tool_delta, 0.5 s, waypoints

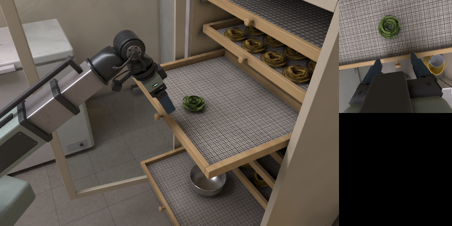R -21 543 727, 37 91 19, 45 0 -89, 82. Camera 1111, 0 63 78, 100 0 0

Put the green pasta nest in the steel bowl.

R593497547499467500500
